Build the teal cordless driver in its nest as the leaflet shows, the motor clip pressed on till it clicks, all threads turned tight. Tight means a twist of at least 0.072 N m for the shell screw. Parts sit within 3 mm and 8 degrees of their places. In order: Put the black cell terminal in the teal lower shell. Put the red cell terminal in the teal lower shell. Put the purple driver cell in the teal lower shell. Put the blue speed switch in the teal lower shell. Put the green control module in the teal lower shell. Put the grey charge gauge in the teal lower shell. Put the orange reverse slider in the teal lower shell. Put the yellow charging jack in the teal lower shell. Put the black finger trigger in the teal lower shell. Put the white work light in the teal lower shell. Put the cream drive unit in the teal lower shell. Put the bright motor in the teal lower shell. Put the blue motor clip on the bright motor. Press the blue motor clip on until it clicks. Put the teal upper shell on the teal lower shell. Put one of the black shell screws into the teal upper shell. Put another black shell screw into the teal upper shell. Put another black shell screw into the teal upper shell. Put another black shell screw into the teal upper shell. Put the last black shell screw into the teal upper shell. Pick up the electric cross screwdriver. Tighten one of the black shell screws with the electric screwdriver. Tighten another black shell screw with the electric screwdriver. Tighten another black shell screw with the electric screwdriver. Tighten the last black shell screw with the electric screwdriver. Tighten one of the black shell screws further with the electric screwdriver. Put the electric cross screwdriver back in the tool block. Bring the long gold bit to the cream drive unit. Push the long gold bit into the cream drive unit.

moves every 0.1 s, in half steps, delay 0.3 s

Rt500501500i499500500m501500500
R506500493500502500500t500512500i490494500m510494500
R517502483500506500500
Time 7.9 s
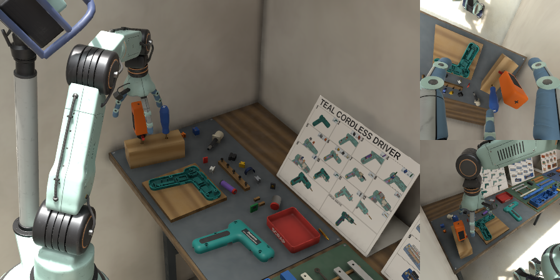C536 R449756629501600499461501592142t500418647i571541647m429541647e434668547

R534514466500514500500t500511499i491495499m509495499
R552530446500520500500t500507499i491495499m509495499
R565544430500526500500t500506500i490495500m510495500
R574554420500530500500t500505500i490494500m510494500
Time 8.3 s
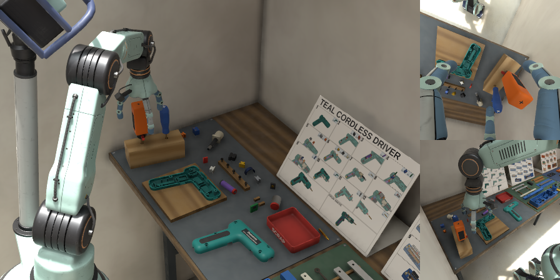C536 R451756627500600499464501593126t500429647i561535647m439535647e434667546

R579558416500532500500t500505500i489494500m511494500
R581560415499532498500t500507500i490494500m510494500
R580558418499530498500t500508500i490494500m510494500
R581558415499532498500t500509500i490494500m510494500
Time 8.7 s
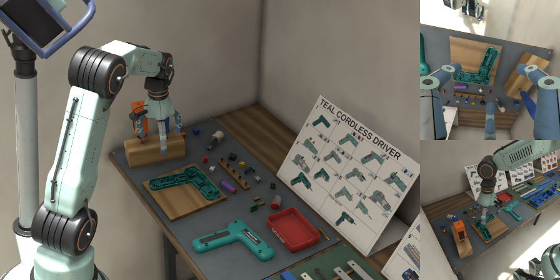C536 R466767611500600500484500599104t500437647i551529647m450529647e438665539

R580556418499532498500t500509500i490494500m510494500
R578556419500530500500t500509500i490494500m510494500
R570552426500528500500t500509500i490494500m510494500
R560546434499524498500t500512500i490494500m510494500
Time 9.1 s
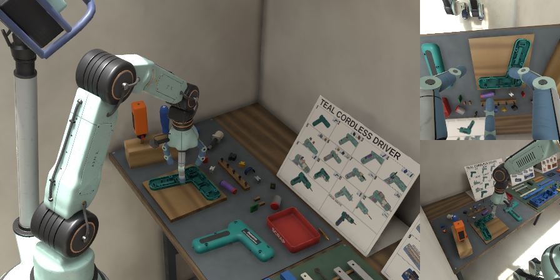C536 R484780592500600500508500600079t500446647i539522647m461522647e444665534

R544532453499518498500t500512500i489494500m511494500
R527520470499512498500t500512500i489494500m511494500
R515512484t500512500i489494500m511494500
Rt500512500i495497500m505497500
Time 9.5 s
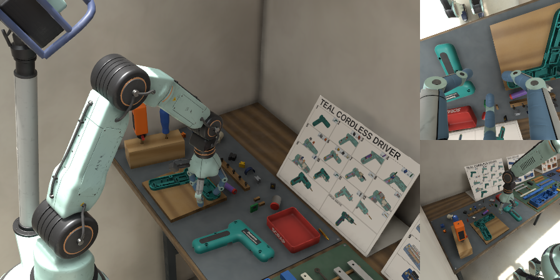C536 R498790577500600501527500596053t500459647i527516647m473516647e451667532

Rt500512500i496497500m504497500
Rt500507500i498499499m502499499
Rt500507497i488493494m512493494
Rt500504500i499499500m501499500
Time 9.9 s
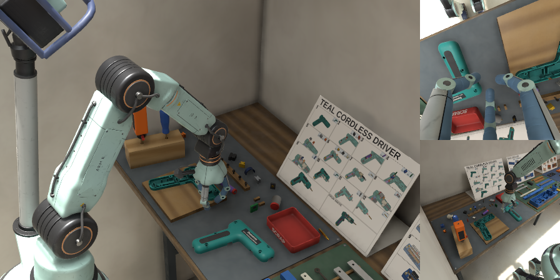C536 R501792574500600500531500595027t500474647i517510647m483510647e454668532

Rt500509497i490494495m510494495 B503503502
Rt500515493i483490489m517490489 B509509508
Rt500501500i499499500m501499500 B517517516
Rt500494504i509506505m491506505 B525525523
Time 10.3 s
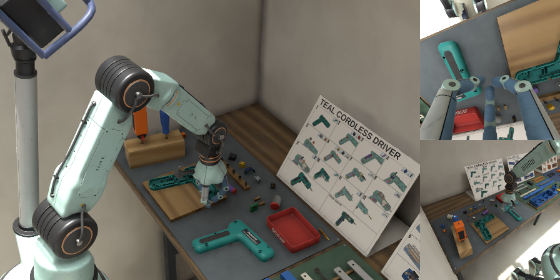C536 R501792574500600500530500595013t500482646i511506645m489506645e454668532

B530529526
Rt500497502 B530530527
R502500499 B527528525
B522522520
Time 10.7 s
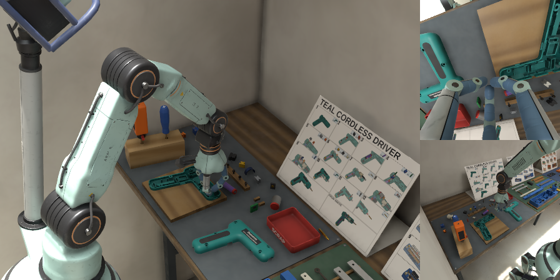C536 R501792589500600500525499597010t500485646i511506645m489506645e456668542

B515515514
B507507507
hold
hold
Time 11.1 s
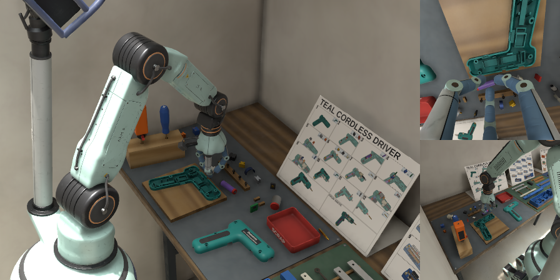C536 R502792609500600500519500598018t500483647i515508647m485508647e459668561

hold
hold
hold
hold
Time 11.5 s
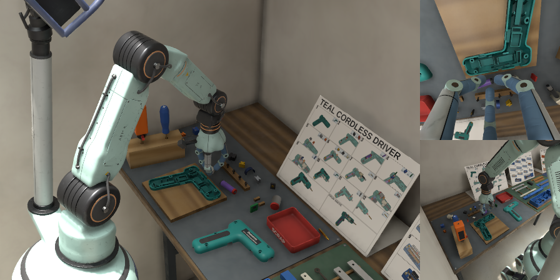C536 R501792610500600500518500598018t500483647i515509647m485509647e460668563

hold
R511492500500506500500
R527486498500516500500
R558492495500534500500
R588504494500550500500
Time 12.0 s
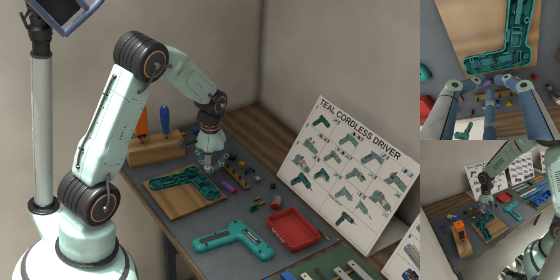C536 R501792610500600500518500598018t500483647i515509647m485509647e460668563

R611514494500562500500
R622518494500570500500
R626520493500574500500
R620520490500570500500
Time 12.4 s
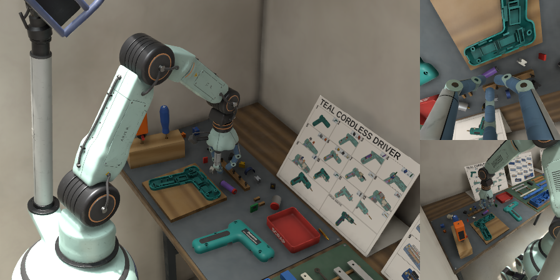C536 R513791610500600500541500591018t500483647i515509647m485509647e465671564

R604518492499560498500
R584518496501548497500
R554518496501532497500
R529516497499518498500
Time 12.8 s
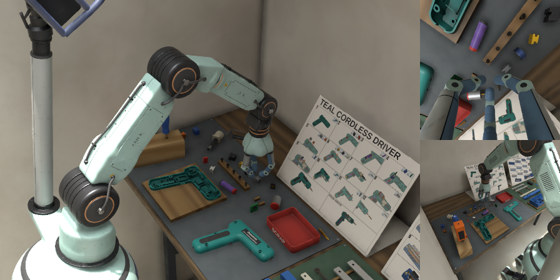C536 R540795608499600500582501558018t500483647i515509647m485509647e480683568

R513508499499508498500
hold
hold
R500500500
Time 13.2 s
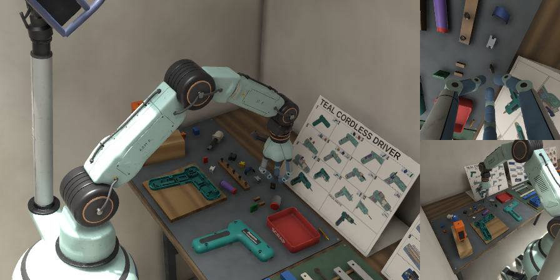C536 R553799607500600500594500534018t500483647i515509647m485509647e488691569

hold
R499504503500502500500
R494510507500504500500
R488518509503506501500
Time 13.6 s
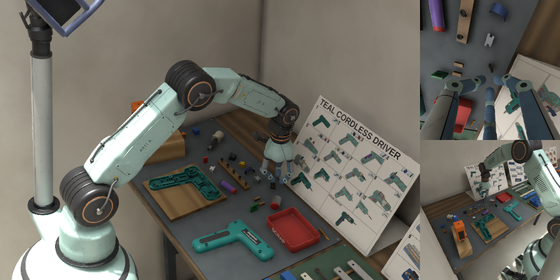C536 R553799607500600500594500533018t500483647i515509647m485509647e488692569

R487526511503508501500
R488530509500506500500
R493530505500504500500
R496522501
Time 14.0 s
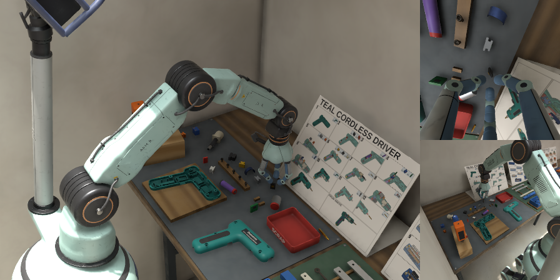C536 R552802608500600501595500530018t500483647i515509647m485509647e488692570

R500512500
R500506500
hold
hold
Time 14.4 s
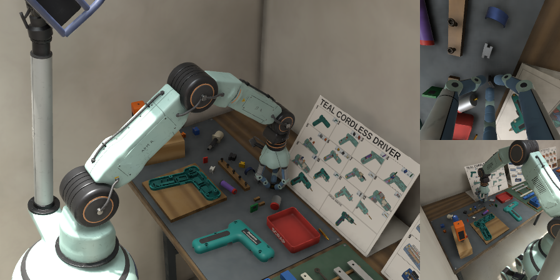C536 R550808609500600501596500527018t500483647i515509647m485509647e489694571

hold
Rt500507500i494496500m506496500
hold
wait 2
Rt500502499i496498499m504499499
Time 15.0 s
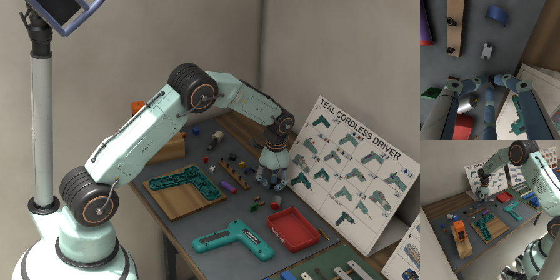C536 R550808609500600501596500527016t500484647i514508647m486508647e490695571

Rt500504498i494497497m505498498
Ri492496497m507498498
Rt500505498i491496496m508498497
Rt500505498i489495495m509498496
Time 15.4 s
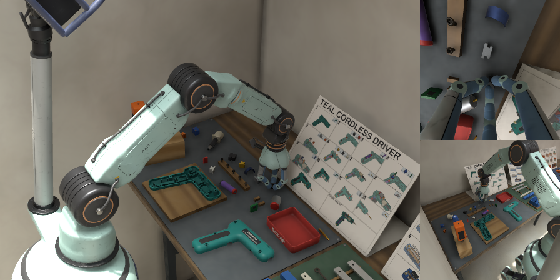C536 R550808609500600501596500527007t500489647i511506648m490505647e489695571

Rt500506498i489495494m509498495
hold
hold
R498484501
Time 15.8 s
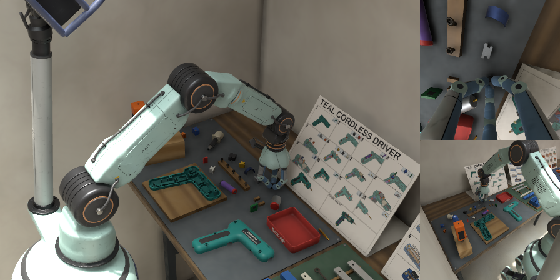C536 R550808609500600501596500527005t500490647i510506648m491505647e489695571

R492468501500496500500
R469454497500480500500
R443450492500460500500
R417464489500442500500
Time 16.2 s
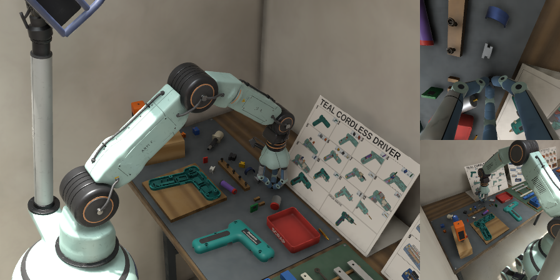C536 R550807609500600501596500527005t500491647i510506648m491505647e489694571

R399486487498430501500
R392498488499426503500
R392500488499424503500
R391500488501422502500
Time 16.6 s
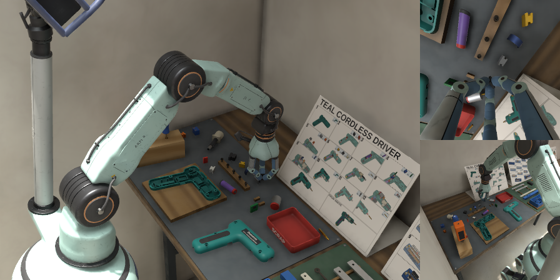C536 R539798608500600501585500553005t500491647i510506648m491505647e480683568

R391500488501424502500
R391502488501426502500
R392502488501426502500
R392500488499424503500
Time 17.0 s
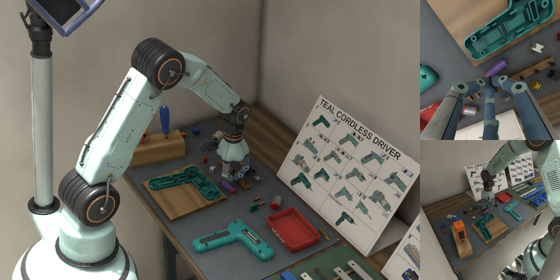C536 R515797605499600500542500591005t500491647i510506648m491505647e468673564

R390500486499424503500
R392500488501424504500
R399500487501428504500
R410502489501438504500
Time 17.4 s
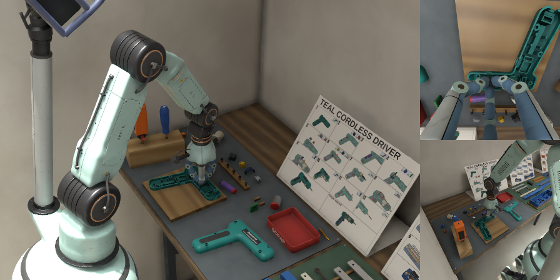C536 R491797603498600500486500599005t500491647i510506648m491505647e457666561

R428504491501452502500
R453506494501468502500
R471508498501478502500
R487506499
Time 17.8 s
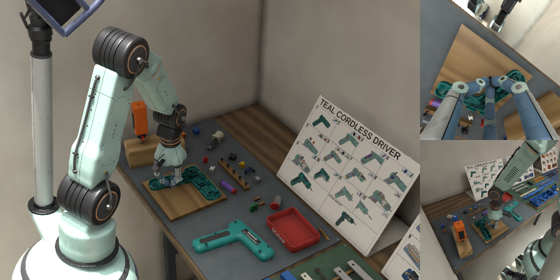C536 R468798600497600499437499578005t500491647i510506648m491505647e448662557

R496502500501498502500
hold
hold
R499500509
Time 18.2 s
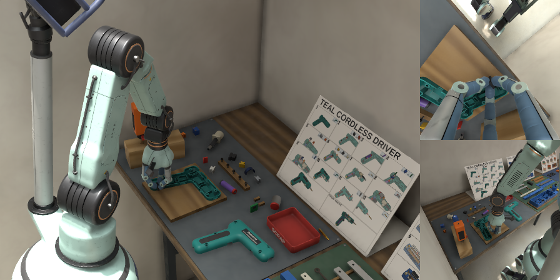C536 R461799599497600499424498565005t500491647i510506648m491505647e447662557

R494500519
R491500531499500498500
R487502539
R486506542
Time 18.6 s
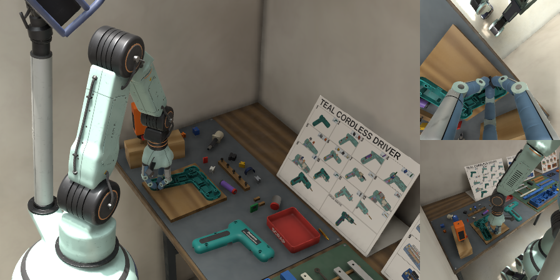C536 R461799600496600500424497565005t500491647i510506648m491505647e447662557

R488512537500500500500
R493516522
R497516508
hold
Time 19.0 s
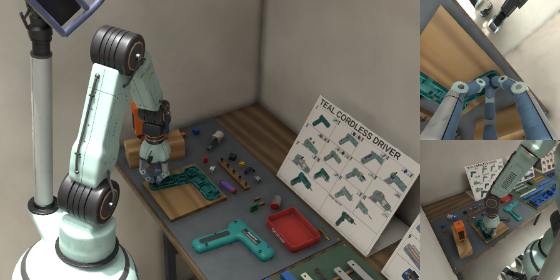C536 R458799608497600499424499565005t500491647i510506648m491505647e447664562

R499502498
hold
hold
hold
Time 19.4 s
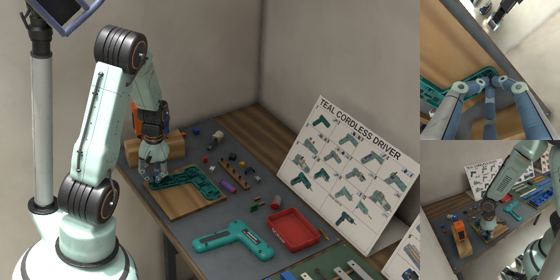C536 R457802611497600499424499565005t500491647i510506648m491505647e448665566

R500502500
R500504500
R502506499499500498500
R502506499
R500504500
hold
